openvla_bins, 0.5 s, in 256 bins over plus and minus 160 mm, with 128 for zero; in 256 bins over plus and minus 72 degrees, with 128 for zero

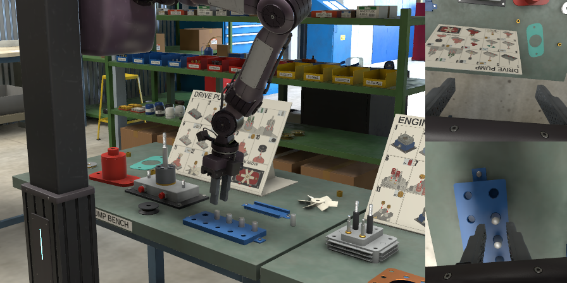R 17 146 1559, -10 94 32, 68 -17 72, 27. L -44 -429 1912, 1 97 23, -74 -15 66, 110. Base. Camera 574, -1 -97 -23

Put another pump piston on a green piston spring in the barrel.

128 147 132 128 128 127 64 128 128 128 128 128 128 255 128 128 128
